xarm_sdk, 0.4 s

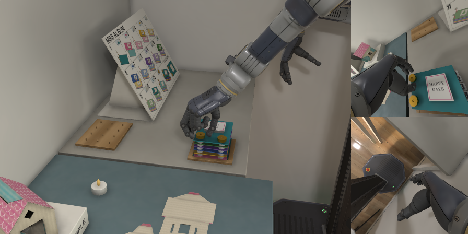R 103 -169 878, -65 4 -76, 76 7 -64, 96, tips 15 -12 123, 21 106 124, 4 106 125, -13 107 122, -28 104 102. L 400 336 876, 3 0 -100, -95 -30 -3, 30, tips 15 -24 124, 24 -69 125, 6 -70 125, -10 -40 66, -21 -39 60. Base. Camera 273 1249 1401, 19 -87 -46, -98 -21 0
right.set_servo_cartesian([102.7, -168.9, 878.2, -139.8, -4.6, 91.6])
right.set_gripper_position(850)
right.move_thumb(14.9, -12.0, 123.1)
right.move_index(21.1, 105.7, 124.2)
right.move_middle(3.9, 106.3, 125.3)
right.move_ring(-12.5, 106.7, 121.6)
right.move_little(-28.2, 104.4, 102.2)
left.set_servo_cartesian([400.0, 336.1, 875.8, -178.5, -0.5, -72.5])
left.set_gripper_position(270)
left.move_thumb(14.6, -24.1, 123.9)
left.move_index(24.2, -69.3, 125.2)
left.move_middle(6.1, -69.8, 125.2)
left.move_ring(-9.9, -40.2, 66.0)
left.move_little(-21.0, -39.0, 59.7)
base.move(0.0, 0.0, 0.0)

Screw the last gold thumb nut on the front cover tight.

right.set_servo_cartesian([102.5, -168.5, 878.3, -139.8, -4.6, 91.6])
left.set_servo_cartesian([400.4, 336.1, 874.5, -178.8, 0.1, -23.8])
left.set_gripper_position(267)
left.move_thumb(14.9, -24.7, 123.9)
left.move_ring(-10.0, -40.4, 66.0)
left.move_little(-21.5, -38.8, 59.2)
